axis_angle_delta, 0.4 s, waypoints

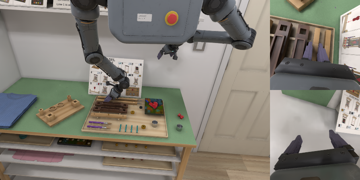R 480 -231 1134, 64 11 -76, -28 96 -9, 94. L 373 202 825, 11 63 -77, 99 -17 0, 21. Base. Camera -728 149 1593, 84 -12 -52, -11 -99 5

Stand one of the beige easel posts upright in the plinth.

right position: 0.0 0.0 0.0; rotation: -0.77 -0.64 0.07 0.5
left position: 0.0 0.0 0.0; rotation: -0.22 -0.12 0.97 0.5; gripper: 0.0
base: 0.0 0.0 0.0
